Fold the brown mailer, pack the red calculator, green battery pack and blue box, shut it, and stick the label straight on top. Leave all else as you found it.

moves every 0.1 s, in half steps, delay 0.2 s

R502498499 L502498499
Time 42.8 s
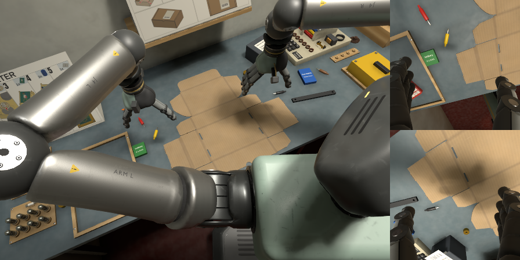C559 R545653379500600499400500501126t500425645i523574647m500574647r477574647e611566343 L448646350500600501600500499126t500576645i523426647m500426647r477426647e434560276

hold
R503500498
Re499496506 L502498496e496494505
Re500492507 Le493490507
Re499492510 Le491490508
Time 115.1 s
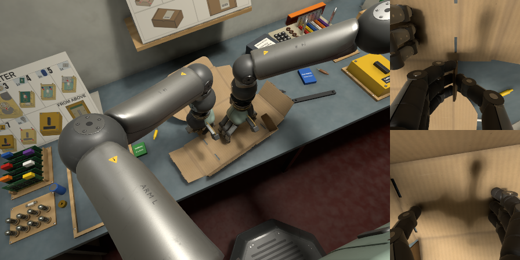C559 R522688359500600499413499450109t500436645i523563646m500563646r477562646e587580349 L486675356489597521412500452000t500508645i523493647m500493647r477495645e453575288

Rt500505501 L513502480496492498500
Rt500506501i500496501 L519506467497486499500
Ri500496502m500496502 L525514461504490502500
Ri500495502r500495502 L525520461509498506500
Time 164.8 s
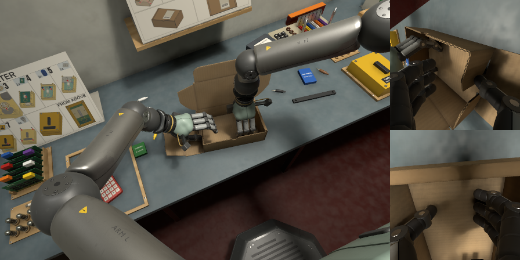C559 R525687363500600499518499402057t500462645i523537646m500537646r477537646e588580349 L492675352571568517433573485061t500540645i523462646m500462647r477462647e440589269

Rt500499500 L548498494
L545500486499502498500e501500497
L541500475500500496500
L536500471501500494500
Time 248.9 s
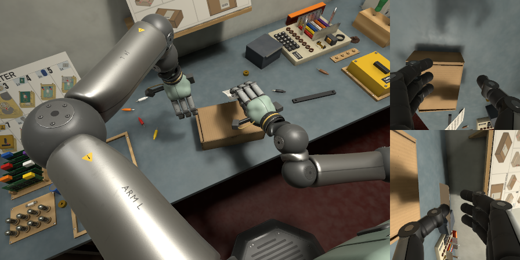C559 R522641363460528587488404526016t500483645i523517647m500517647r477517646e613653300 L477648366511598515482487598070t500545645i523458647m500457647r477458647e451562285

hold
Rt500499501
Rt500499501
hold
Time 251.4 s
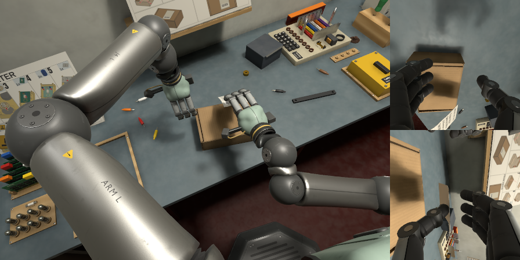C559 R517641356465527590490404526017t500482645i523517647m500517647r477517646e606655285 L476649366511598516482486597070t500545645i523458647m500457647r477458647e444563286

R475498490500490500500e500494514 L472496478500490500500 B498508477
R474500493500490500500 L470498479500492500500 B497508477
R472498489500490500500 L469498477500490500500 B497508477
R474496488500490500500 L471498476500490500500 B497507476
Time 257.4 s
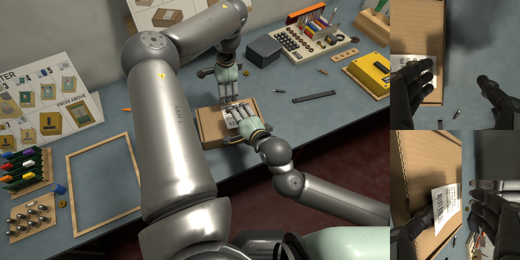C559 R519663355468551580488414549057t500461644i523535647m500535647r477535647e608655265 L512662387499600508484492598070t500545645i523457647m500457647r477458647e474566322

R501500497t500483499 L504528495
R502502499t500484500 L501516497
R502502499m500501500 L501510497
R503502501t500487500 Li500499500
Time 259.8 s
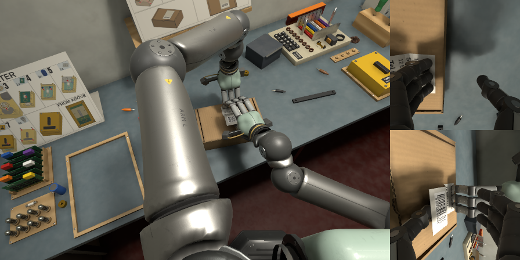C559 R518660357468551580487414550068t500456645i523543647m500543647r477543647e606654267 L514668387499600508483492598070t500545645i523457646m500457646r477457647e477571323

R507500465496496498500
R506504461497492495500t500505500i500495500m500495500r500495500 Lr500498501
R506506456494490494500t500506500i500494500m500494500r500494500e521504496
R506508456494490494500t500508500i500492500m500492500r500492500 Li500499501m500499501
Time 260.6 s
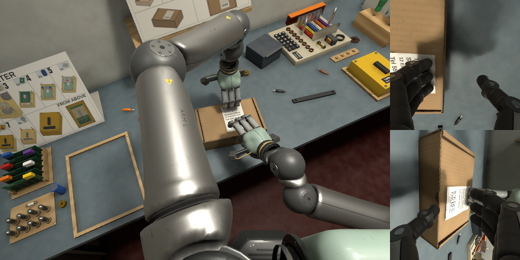C559 R520663340463558573477418553045t500468645i523530647m500530647r477531647e613656264 L514668387499600508483492598070t500545645i523457647m500457647r477457647e477571323

R500542469495492496500t500502500i500499500m500499500r500499500
R501542471495492496500t500507499i500496500m500496500r500496500
R500540474497492495500t500501500i500499500m500499500r500499500 Lr500497500
R499534484498494497500t500504500i500496500m500495500r500496500
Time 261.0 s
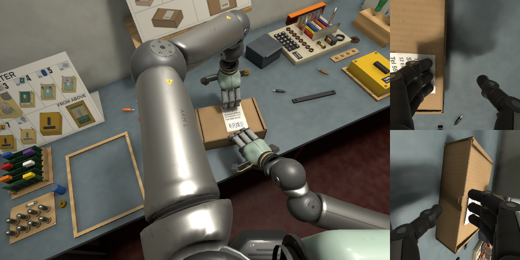C559 R520673334461562568471421554040t500471645i523529646m500528647r477529646e616657258 L514668387499600508483492598070t500545645i523457647m500457647r477457647e477571323

R499526494496496498500t500500501i500499500m500499500r500499500
R498518508t500505499i500497500m500497500r500497500
R496512517t500501500i500499500r500499500
R497504511t500501500m500499500
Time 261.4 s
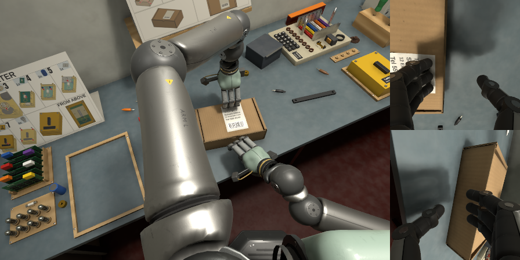C559 R520680332460564565466423555033t500474645i523526646m500525647r477526646e618658254 L514668387499600508483492598070t500545645i523457647m500457647r477457647e477571323

Rt500506498i500497499m500496499r500497499
Rt500499500i500499500m500499500r500499500
Rt500501500m500499500 Li500498500m500498500
Rt500497501i500499500r500499500 L500510493
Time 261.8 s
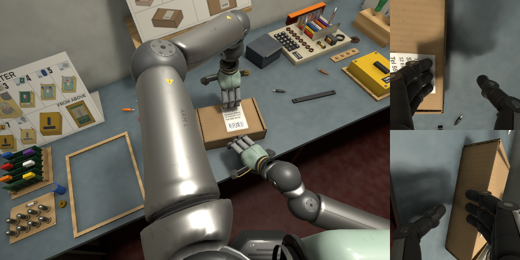C559 R519681334460565565466424555030t500476644i523525646m500524647r477525646e617658254 L514668387499600508483492598070t500545645i523457647m500457647r477457647e477571323

Ri500499500r500499500 L505508478
L508506460i500498500m500498500
L509506450
L507506451
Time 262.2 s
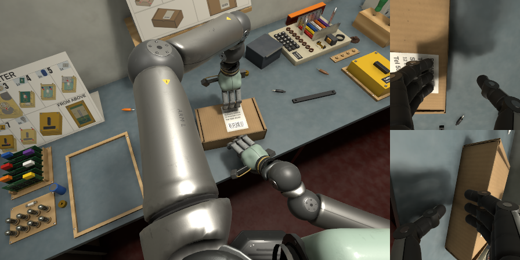C559 R519681334460565565466424555029t500476645i523523646m500523646r477523646e617658254 L515668384499600508483492598069t500545645i523458647m500458646r477457646e476571323

L507506451
L509506450e479496492
L509506450i500497501m500497501
L507504451
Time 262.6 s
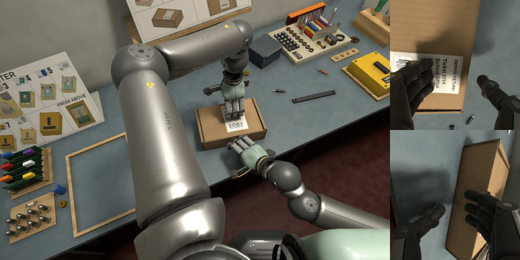C559 R519681334460564565466424555029t500476645i523523646m500523646r477523646e617658254 L516668374499600509483491598069t500545645i523458646m500458646r477458646e469571321

L506504449i500497500m500498500
L506504454
L505504471i500498500
L503502486
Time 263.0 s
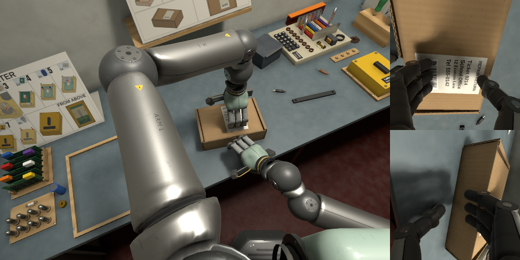C559 R519681334460564565466424555029t500476645i523523646m500523646r477523646e617658254 L517668366499600509483491598070t500545645i523457647m500457647r477456647e464570319

R502500499
Lm500500501r500499500
R504498495t500498500i500502500m500502500r500502500 L501498497m500501500
R514490482 L499480498
R530478469t500498500e533500500 L494458499t500503500i500498500m500499500r500498500
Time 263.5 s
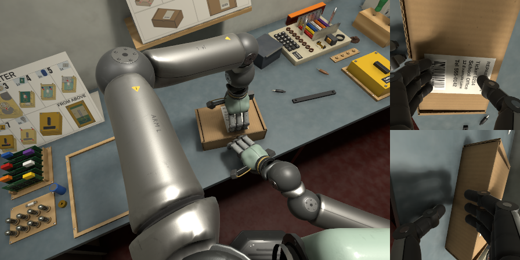C559 R519681334460564565466424555029t500476645i523523646m500523646r477523646e617658254 L518669362499600509484491598072t500545645i523456647m500455647r477456647e463570318

R554464473500498500500t500495500i500505500m500505500r500505500e554498497 L470452493502500496500t500505500i500497500m500496500r500496500
R574454487500496500500t500492500i500508500m500508500r500508500e569496485 L440460488505500492500r500497500
R581450494500494500500t500489500i500510500m500511500r500510500e574494471 L418466483506500491500
R581450497500494500500t500488500i500511500m500512500r500511500e567494456 L412470480506500491500
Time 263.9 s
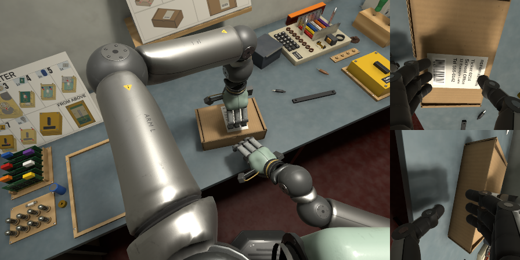C559 R526677329460564565466424555034t500473645i523525646m500525647r477525646e625658253 L515662362500600509483491598073t500546645i523454647m500455647r477454647e459566316

R573454497500494500500t500487500i500512500m500512500r500512500e546498441 L420474482504500491500
R564458497501494502500 L432478486505500492500
R556464498e470510410 L442480487503500493500
R541474498500496500500e448510424 L456484490502500496500
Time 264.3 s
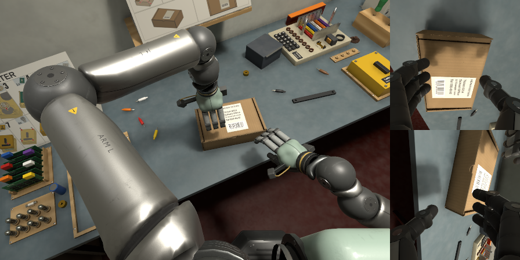C559 R543666329456564563464423553058t500462645i523537646m500538647r477537646e639657244 L497656359507599514483488598079t500549645i523453647m500453647r477453647e439564302

R529482498e443506446 L469488491502500496500
R526486500502498499500e436506458 L475492494
R523484500502498499500e420506467 L477492493501500497500
R525482499500498500500e403502481 L477490493
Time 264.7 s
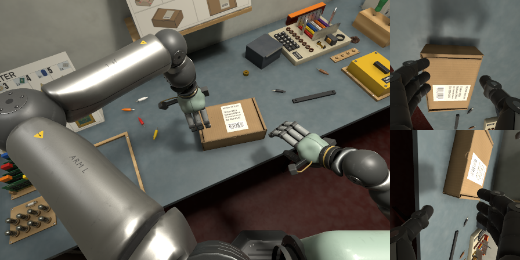C559 R553660329455564562463423552069t500456645i523543646m500542647r477543646e630658228 L486652357511598516482486597079t500549645i523453647m500452647r477453647e430564293

R525482499500498500500e402498505 L474488493503500498500
R523490495e415496527 L470488493502500496500
R514496496e448498526 L448482488503498493500
Re478498514 L428476483505498492500
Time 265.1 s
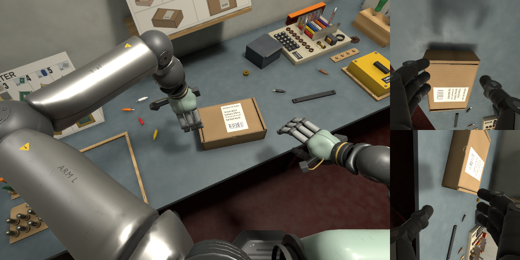C559 R558656329454564562462423551069t500456645i523543646m500542647r477543646e612659223 L481650356513598517482485597079t500549645i523453647m500452647r477453647e427565287

R498500497500498500500 L449482487504500495500
L484492493
hold
hold
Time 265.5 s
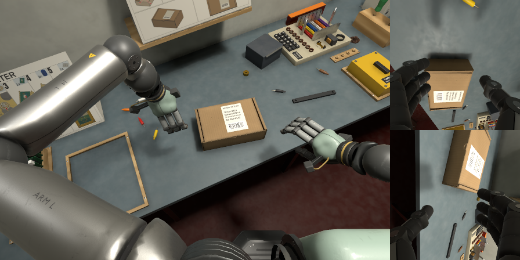C559 R560656328454564561461423551069t500456645i523543646m500542647r477543646e605659226 L468647353518596520481483597079t500549645i523453647m500452647r477453647e420566276

hold
hold
L502496496
R501498497
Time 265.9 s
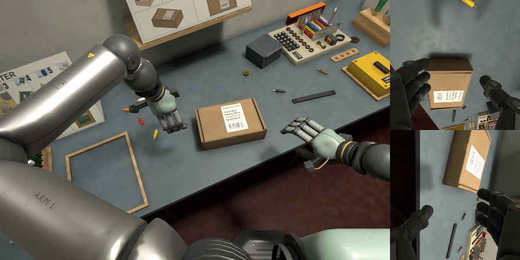C559 R560656329453564561461423551069t500456645i523543646m500542647r477543646e605659226 L469647354517596520481483597079t500549645i523453647m500452647r477453647e420566276

R501498497
hold
hold
hold
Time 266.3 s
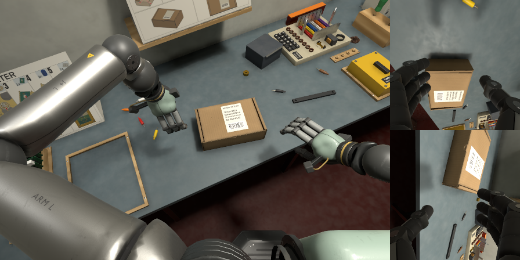C559 R560656328453564561461423551069t500456645i523543646m500542647r477543646e605659226 L469647353517596520481483597079t500549645i523453647m500452647r477453647e420566276

hold
hold
hold
hold
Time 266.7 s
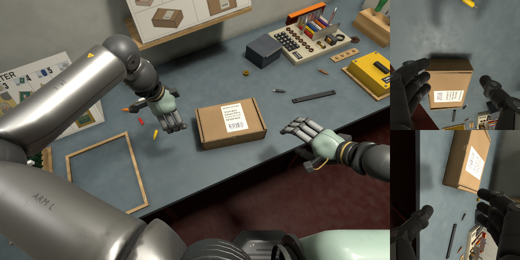C559 R560656328453564561461423551069t500456645i523543646m500542647r477543646e605659226 L469647353517596520481483597079t500549645i523453647m500452647r477453647e420566276

hold
hold
hold
hold
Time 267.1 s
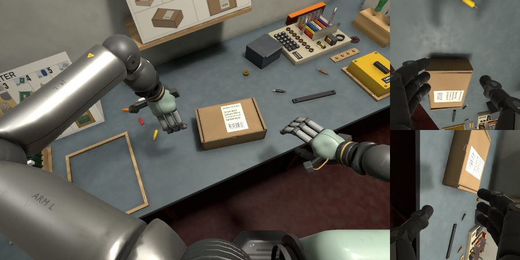C559 R560656328453564561461423551069t500456645i523543646m500542647r477543646e605659226 L469647353517596520481483597079t500549645i523453647m500452647r477453647e420566276

done
